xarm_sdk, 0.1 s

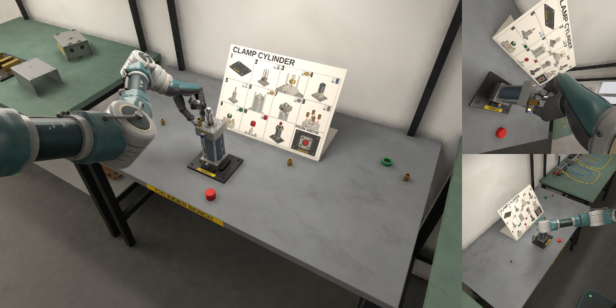R 665 -64 195, -14 -50 -86, 96 -28 0, 4, tips 15 33 125, 16 58 125, 6 45 63, -11 43 56, -22 42 50. Base. Camera 56 -583 771, 61 42 -67, 52 -85 -6
arm.set_servo_cartesian([665.0, -63.9, 194.7, 179.9, 31.2, 73.7])
arm.set_gripper_position(32)
arm.move_thumb(14.9, 33.1, 124.7)
arm.move_index(15.7, 58.3, 125.5)
arm.move_middle(6.5, 45.2, 62.6)
arm.move_ring(-10.5, 43.2, 55.7)
arm.move_little(-22.1, 42.0, 50.5)
base.move(0.0, 0.0, 0.0)

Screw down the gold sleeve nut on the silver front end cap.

arm.set_servo_cartesian([664.9, -63.6, 194.7, 180.0, 31.2, 91.0])
arm.set_gripper_position(45)
arm.move_thumb(15.4, 31.7, 124.6)
arm.move_index(15.8, 59.8, 125.4)
arm.move_middle(6.4, 45.2, 62.4)
arm.move_ring(-10.2, 42.6, 55.9)
arm.move_little(-21.5, 41.5, 50.7)
base.move(-0.1, 0.0, 0.0)
